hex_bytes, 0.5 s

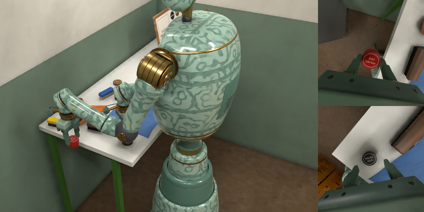R -153 1008 1251, 1 100 0, -52 0 85, 73. L -386 990 1173, 0 100 0, 47 0 88, 53. Base. Camera 1075, 0 57 82, 100 0 0

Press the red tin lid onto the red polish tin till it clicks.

80A7F18147FF7F48055617F17EF7FF8008008009BF800800800
